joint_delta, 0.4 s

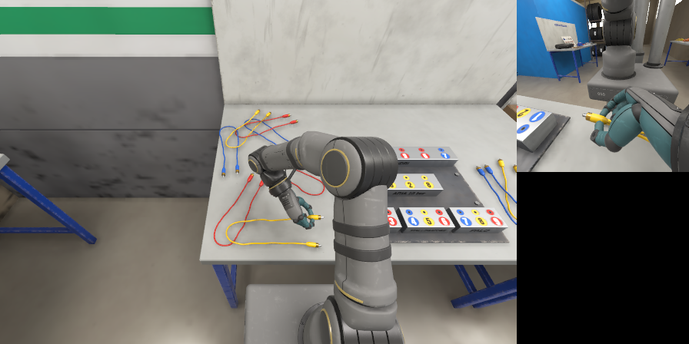R joints 1 40 27 101 -27 102 -121, 334 7 68, -5 -74 -67, -100 7 0, 3, tips 14 26 90, 15 47 92, 5 37 55. Torso joints 523. Base. Head 0 50. Camera 17 159 651, 64 0 -77, 0 -100 0

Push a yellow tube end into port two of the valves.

R500498500499501504499497t502511495i502489493m500500499 B500500500
